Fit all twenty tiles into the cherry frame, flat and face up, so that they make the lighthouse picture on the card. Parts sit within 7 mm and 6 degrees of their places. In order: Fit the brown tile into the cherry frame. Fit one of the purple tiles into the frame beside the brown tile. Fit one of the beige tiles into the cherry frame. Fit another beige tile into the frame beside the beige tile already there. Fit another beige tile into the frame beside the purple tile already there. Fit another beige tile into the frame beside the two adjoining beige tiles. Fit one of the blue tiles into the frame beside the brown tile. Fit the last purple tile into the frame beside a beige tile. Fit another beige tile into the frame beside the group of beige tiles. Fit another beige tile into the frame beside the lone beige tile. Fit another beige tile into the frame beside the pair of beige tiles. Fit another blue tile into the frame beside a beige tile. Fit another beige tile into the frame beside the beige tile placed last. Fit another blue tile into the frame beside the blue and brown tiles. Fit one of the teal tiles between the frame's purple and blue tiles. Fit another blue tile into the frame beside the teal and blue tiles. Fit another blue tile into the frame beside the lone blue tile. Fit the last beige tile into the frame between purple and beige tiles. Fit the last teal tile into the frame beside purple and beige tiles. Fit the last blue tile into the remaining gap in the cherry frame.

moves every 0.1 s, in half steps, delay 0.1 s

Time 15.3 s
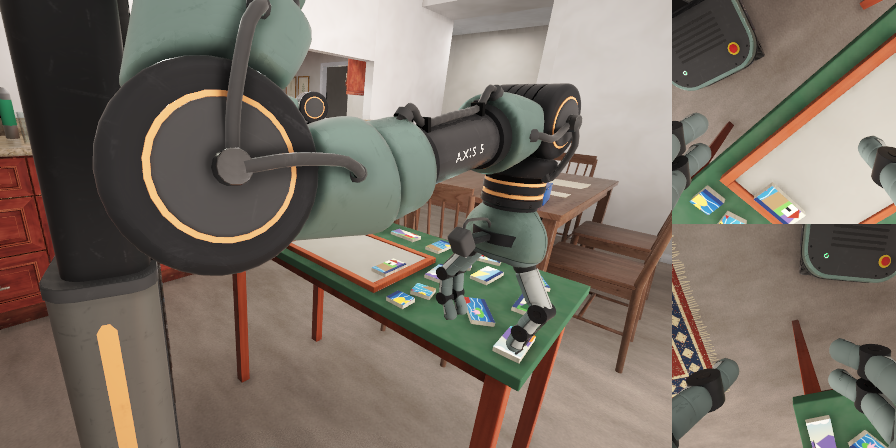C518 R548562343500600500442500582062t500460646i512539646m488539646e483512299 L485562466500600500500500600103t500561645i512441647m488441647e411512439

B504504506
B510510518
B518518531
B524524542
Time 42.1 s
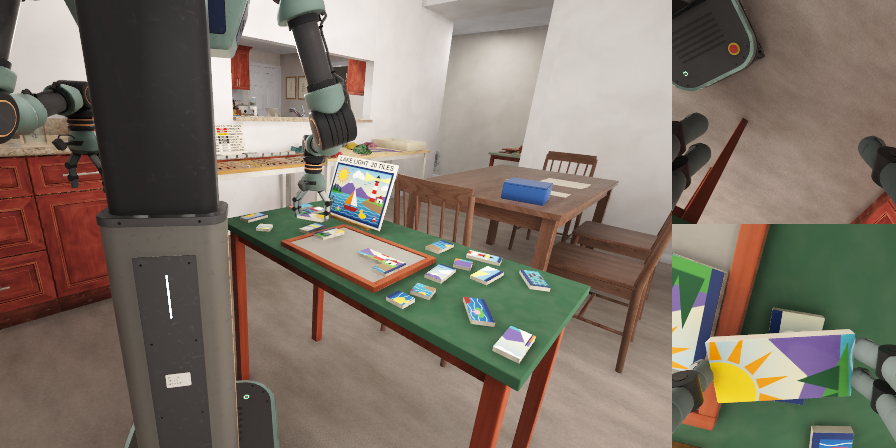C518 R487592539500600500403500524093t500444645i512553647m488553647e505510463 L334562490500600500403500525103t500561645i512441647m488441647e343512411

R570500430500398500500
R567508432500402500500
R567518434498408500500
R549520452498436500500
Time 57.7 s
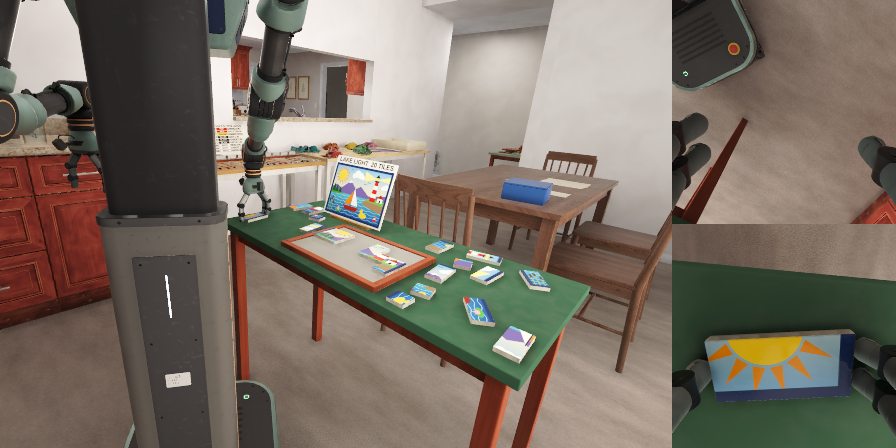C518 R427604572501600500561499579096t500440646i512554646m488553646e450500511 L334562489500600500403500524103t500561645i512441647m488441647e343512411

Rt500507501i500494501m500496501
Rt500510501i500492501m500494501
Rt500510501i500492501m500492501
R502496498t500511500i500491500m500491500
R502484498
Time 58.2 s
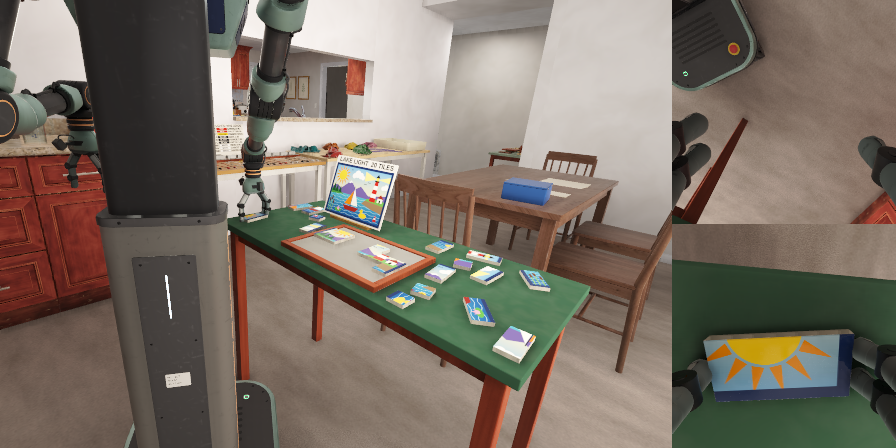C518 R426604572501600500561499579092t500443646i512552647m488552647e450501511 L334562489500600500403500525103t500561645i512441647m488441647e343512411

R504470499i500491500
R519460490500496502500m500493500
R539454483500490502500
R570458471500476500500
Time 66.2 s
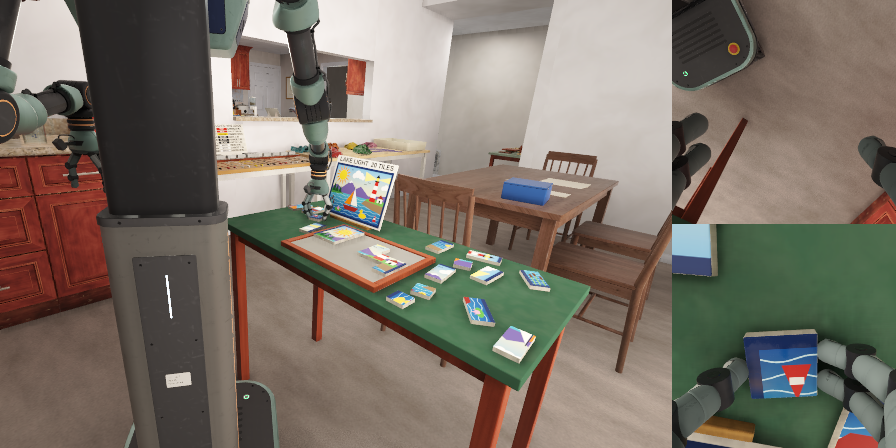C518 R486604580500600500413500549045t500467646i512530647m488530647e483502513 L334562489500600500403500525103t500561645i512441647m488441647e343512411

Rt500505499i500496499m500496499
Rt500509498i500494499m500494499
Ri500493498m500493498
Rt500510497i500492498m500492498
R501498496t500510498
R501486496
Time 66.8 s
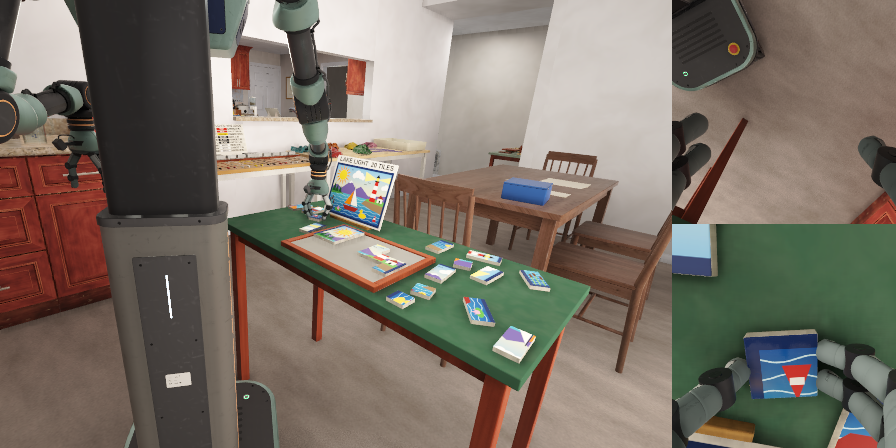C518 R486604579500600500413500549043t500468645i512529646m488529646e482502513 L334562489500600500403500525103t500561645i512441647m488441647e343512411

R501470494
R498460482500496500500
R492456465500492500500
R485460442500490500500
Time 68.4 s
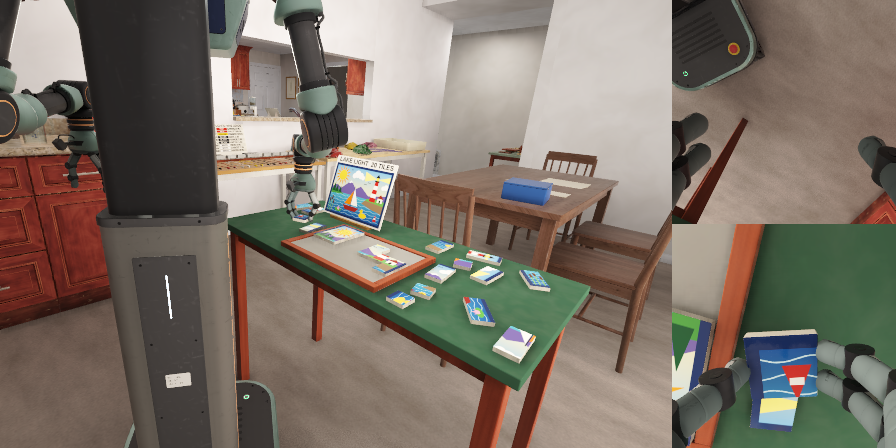C518 R476591536500600500410500543043t500468646i512529646m488529646e494515461 L334562490500600500403500525103t500561645i512441647m488441647e343512411

B498498499
B492491498
B484482495
B476473492
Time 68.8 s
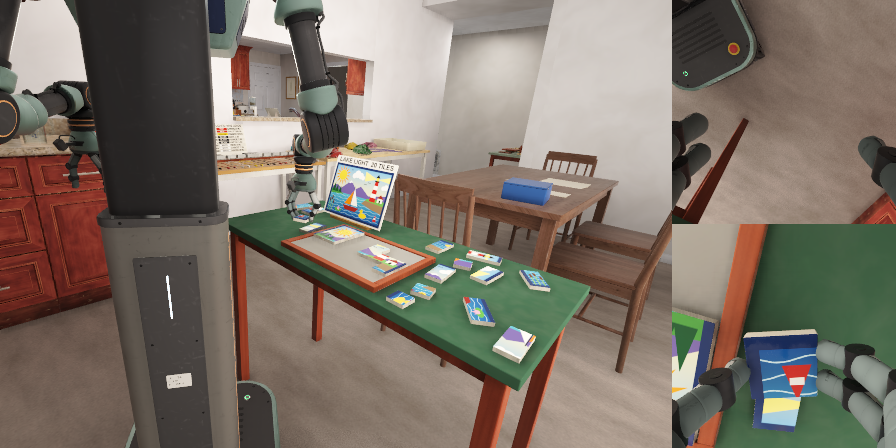C518 R478591535500600500410500544043t500468646i512529646m488529646e498515458 L336563489501600500403501525103t500561645i512441647m488441647e347512409

B469466490
B462459489
B459455488
B457452486
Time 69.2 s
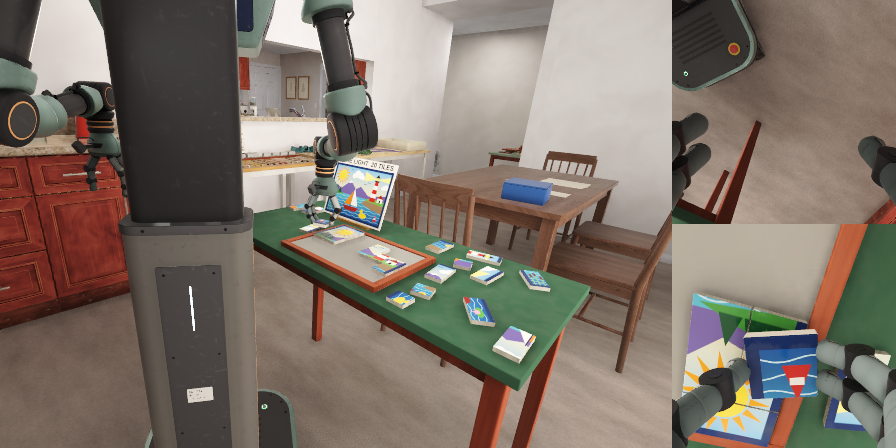C518 R500591522500600500411500546043t500468646i512529646m488529646e519515444 L357562480500600500404500528103t500561645i512441647m488441647e366512400

B456452486
B458455487
B462458488
B467464489
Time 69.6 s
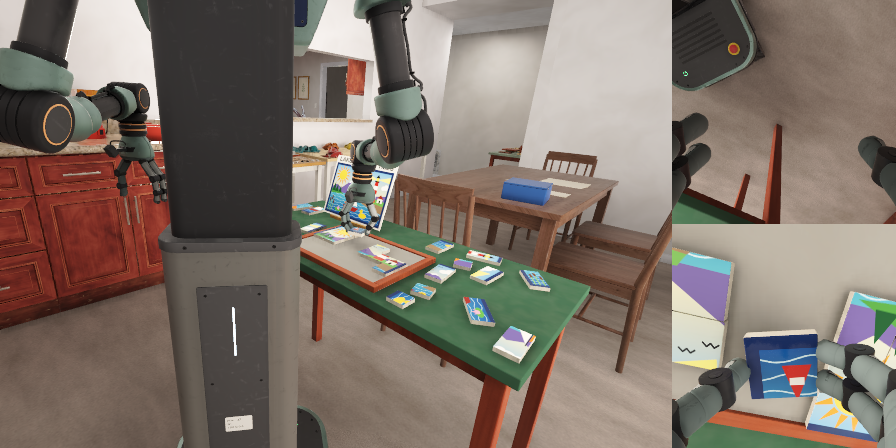C518 R528591505499600500413499550043t500468646i512529646m488529646e543515427 L383562469500600500405500532103t500561645i512441647m488441647e388512389

B474471492
B481478494
B489488496
hold
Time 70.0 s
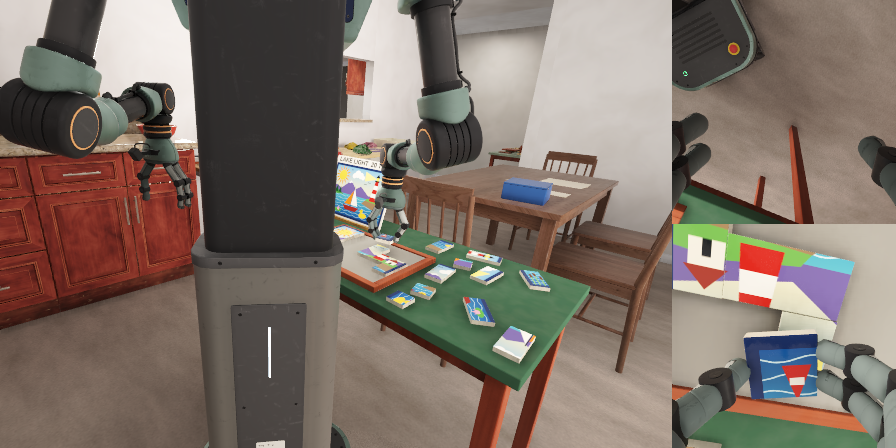C518 R544591494499600500415499552043t500468646i512529646m488529646e554515418 L398562462500600501406499534103t500561645i512441647m488441647e399512383

hold
hold
hold
hold
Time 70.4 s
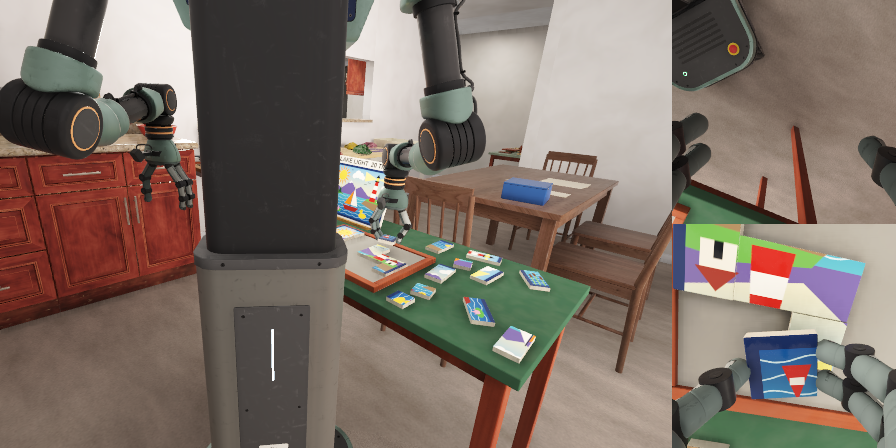C518 R543591495500600500415500552043t500468646i512529646m488529646e554515418 L397562463500600500406500534103t500561645i512441647m488441647e399512383

hold
hold
hold
hold
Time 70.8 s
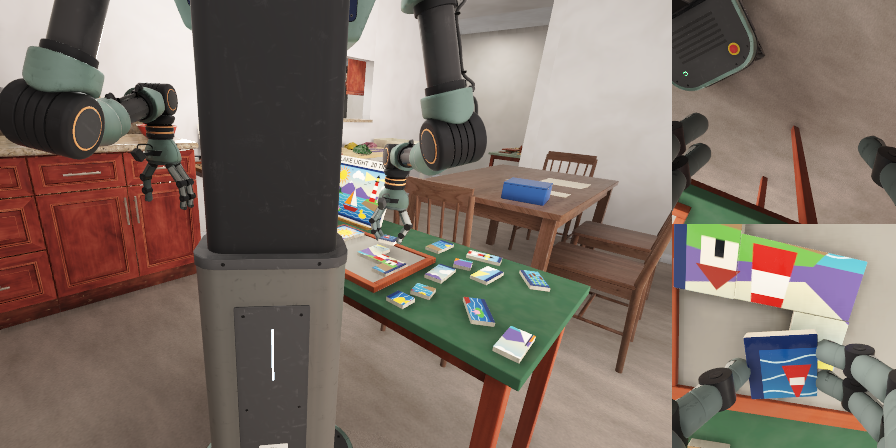C518 R544591494500600500415500552043t500468646i512529646m488529646e554515418 L398562462500600500406500534103t500561645i512441647m488441647e399512383

R492500483500502500500
R485502462500504500500
R475504432500508500500
R465506409500512498500
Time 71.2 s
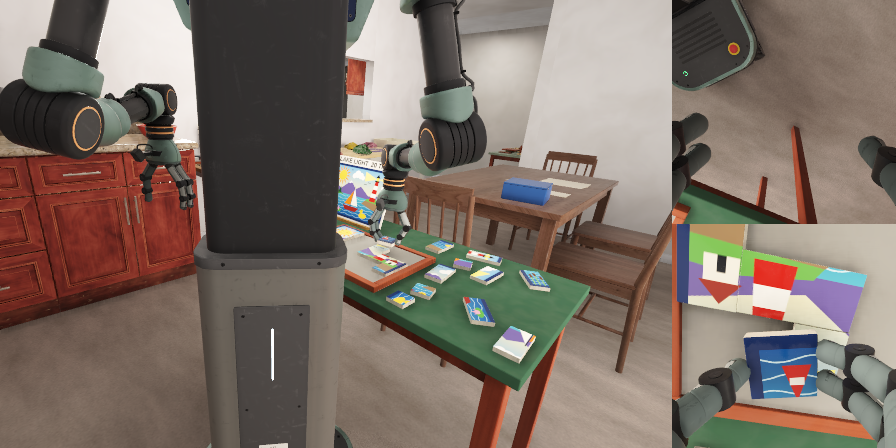C518 R541592489500600500416500554043t500468646i512529646m488529646e552514410 L398562463500600500406500534103t500561645i512441647m488441647e399512383

R461504400500514498500
R460502402500516500500
R460506402498520498500
R462512404495522493500
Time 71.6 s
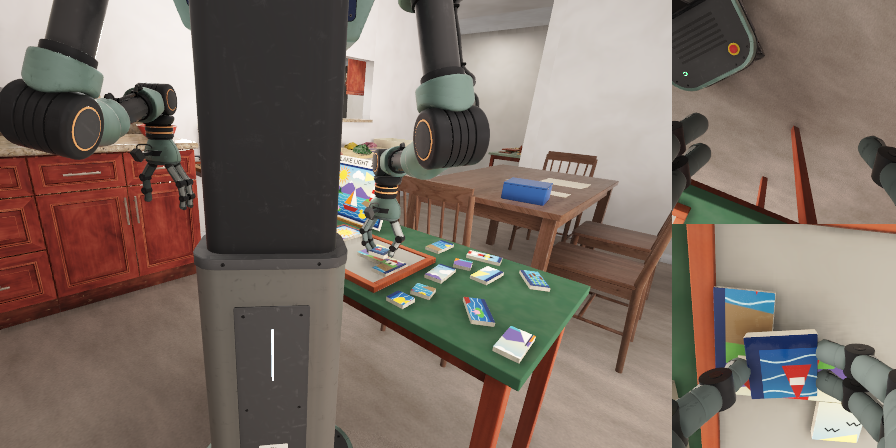C518 R533593468500600500423501563043t500468646i512529646m488529646e543510391 L398562462500600500406500534103t500561645i512441647m488441647e399512383

R471514430493516491500
R481512457493510493500
R492506481
R499500496496502499500
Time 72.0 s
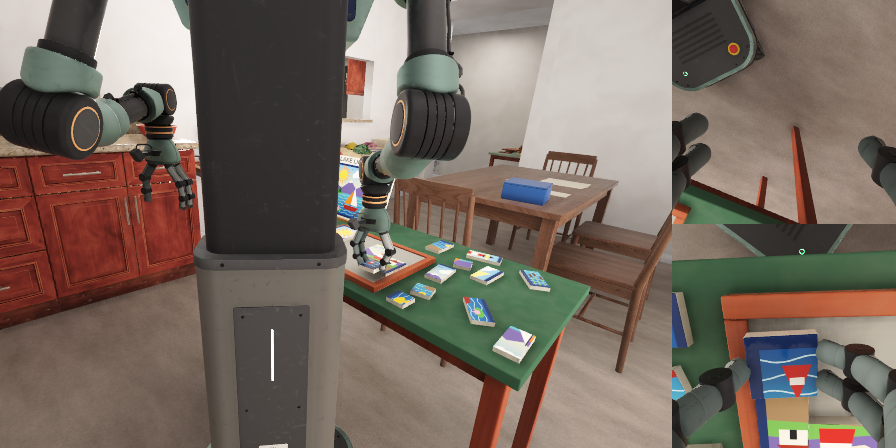C518 R527596454505600495430507571043t500468646i512529646m488529646e533507385 L398562462500600500406500534103t500561645i512441647m488441647e399512383

R500500500498500500500
hold
hold
R502508502
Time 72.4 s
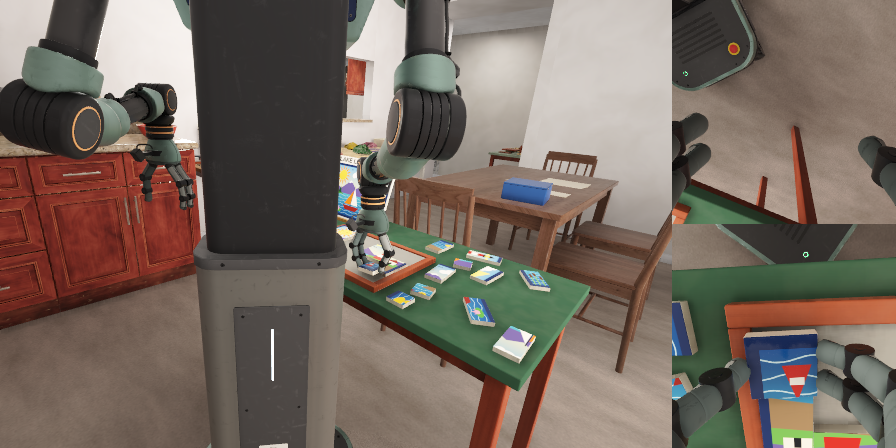C518 R527596454506600494430508571043t500468646i512529646m488529646e533507385 L398562462500600500406500534103t500561645i512441647m488441647e399512383

R503516504502502498500
R505512505
R505506505
hold
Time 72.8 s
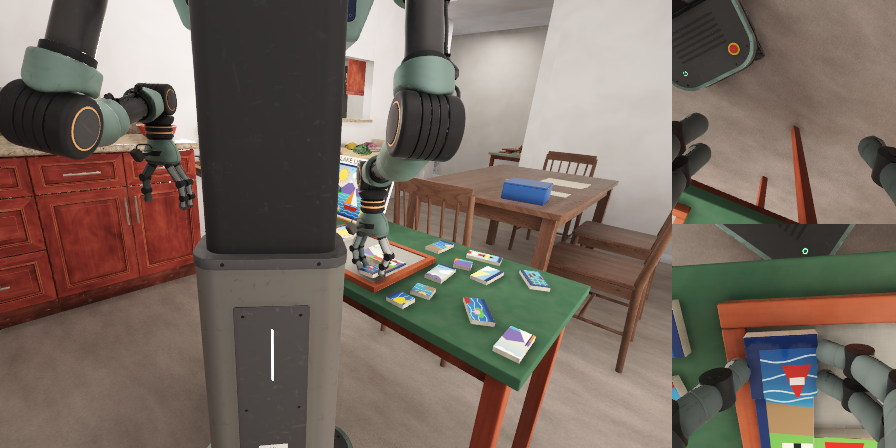C518 R528598455506600495431508572043t500468646i512529646m488529646e533508386 L398562462500600500406500534103t500561645i512441647m488441647e399512383

R502502500
R500504500
R500506500
R500504498
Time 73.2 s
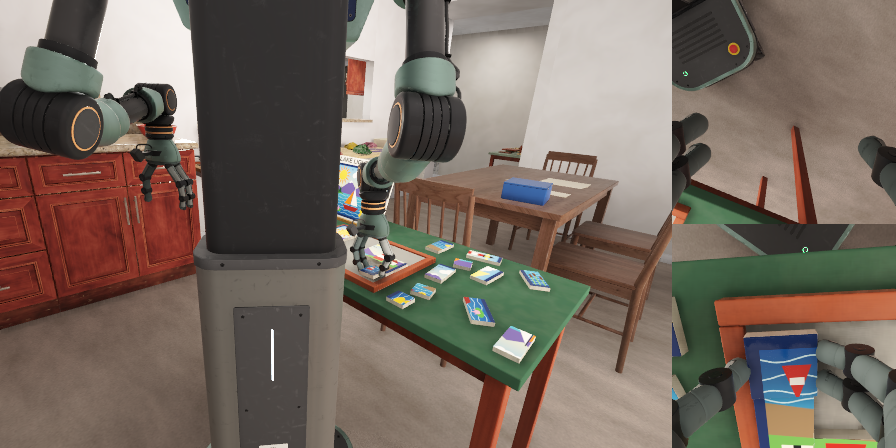C518 R528600455506600495431508572043t500468646i512529646m488529646e533509387 L398562462500600500406500534103t500561645i512441647m488441647e399512383

R502502496
hold
hold
hold
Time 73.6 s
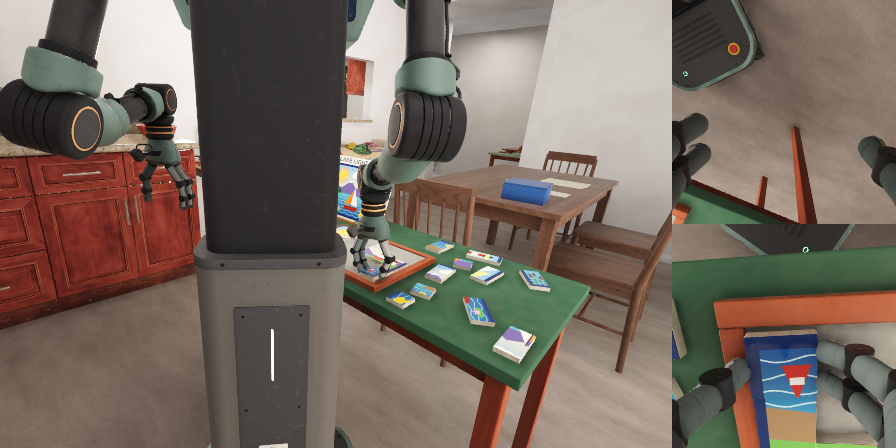C518 R528600455506600495431508572043t500468646i512529646m488529646e534508387 L398562462500600500406500534103t500561645i512441647m488441647e399512383

R500500498t500505499i500496499m500496499
Rt500501500i500499500m500499500
R500500500t500498500i500502500m500502500
R500498500t500497500i500503500m500503500
R500486500502500502500t500496500i500504500m500504500
R504470501503500504500t500493500i500508500m500508500
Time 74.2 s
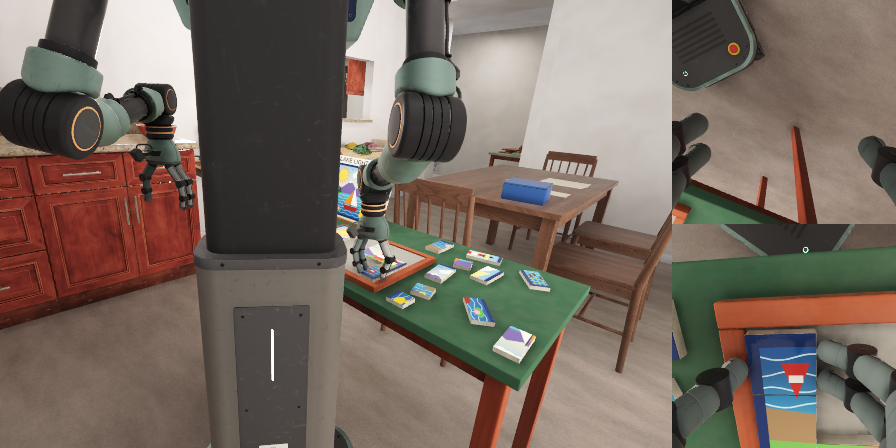C518 R528599455506600495431507572050t500465646i512532646m488532646e534508386 L398562462500600500406500534103t500561645i512441647m488441647e399512383

R519460507503504504500t500495500
R542460516505510505500
R575474528505518507500
R602490539505528507500
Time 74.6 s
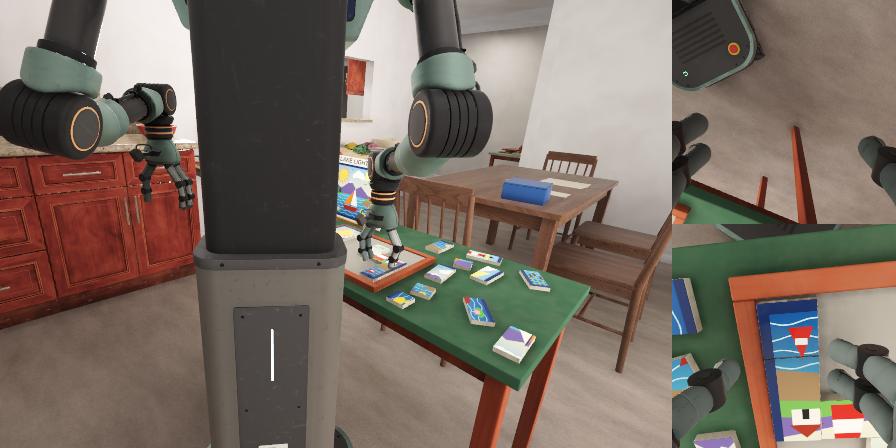C518 R537592458502600499436502577061t500460646i512538646m488538646e549506386 L398562462500600500406500534103t500561645i512441647m488441647e399512383

R611498549503534504500
R611500547502540502500
R609500546500546500500
R609498546500552500500
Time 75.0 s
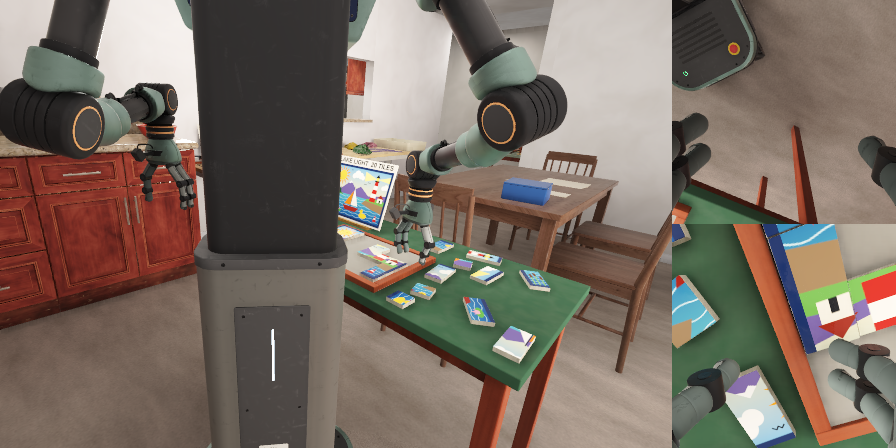C518 R561592469500600500462500593061t500460646i512538646m488538646e577499399 L398562462500600500406500534103t500561645i512441647m488441647e399512383

R609498544500558500500
R609500544500566500500
R611506547500576500500
R605512544500578498500
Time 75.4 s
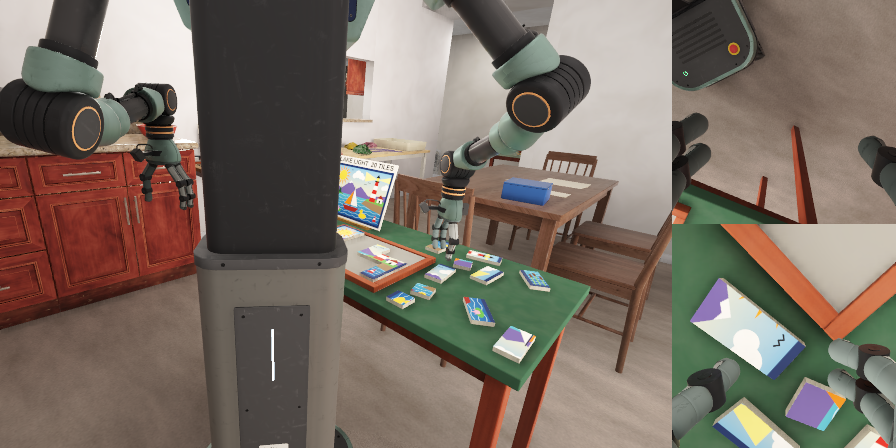C518 R585593479499600500511500599061t500460646i512538646m488538646e590492412 L398562462500600500406500534103t500561645i512441647m488441647e399512383

R580512533500564498500
R546510518500544498500
R519506507502522498500
hold
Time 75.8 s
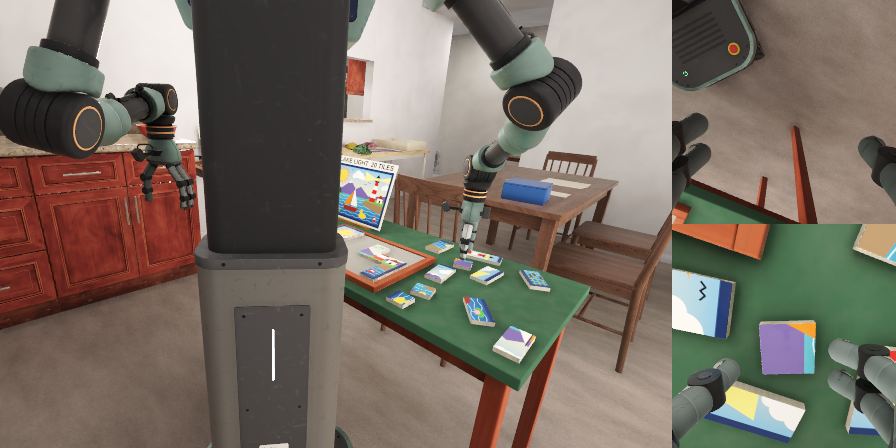C518 R598595484500600500545500589061t500460646i512538646m488538646e590493418 L398562462500600500406500534103t500561645i512441647m488441647e399512383

hold
hold
R500524500t500504500i500496500m500496500
R500548502498498500500t500505500i500495500m500495500
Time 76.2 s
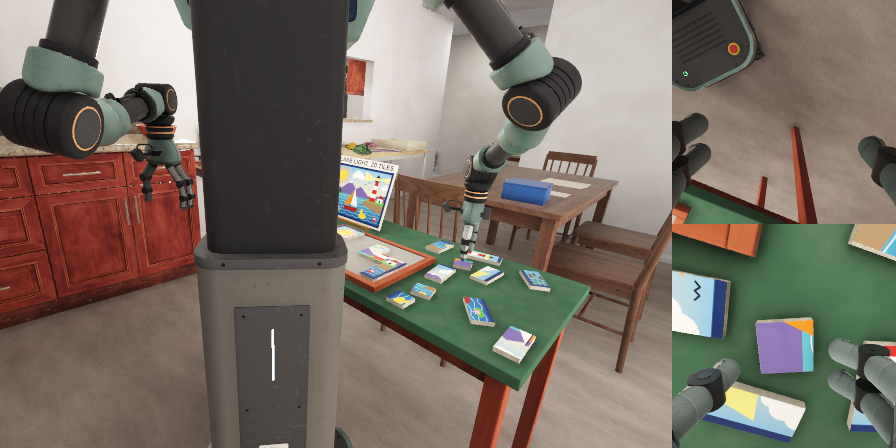C518 R598597484500600500545500589060t500461646i512538646m488538647e589495418 L398562462500600500406500534103t500561645i512441647m488441647e399512383

R498544502t500505500i500495500m500495500
R496526499t500505500i500495500m500495500
R498512498t500505500i500495500m500495500
Rt500505500i500495500m500495500
